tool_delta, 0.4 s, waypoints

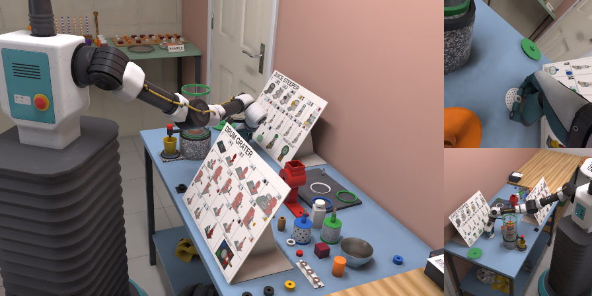R 111 824 1637, 0 100 0, -28 0 96, 8, tips 17 27 106, 19 56 107, 6 43 74, -10 40 66, -21 39 60. Base. Camera 822, 2 45 89, 100 -4 0

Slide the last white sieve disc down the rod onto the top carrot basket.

R500500492500500500492t500505498i501496498m500500495r500500495l502500495
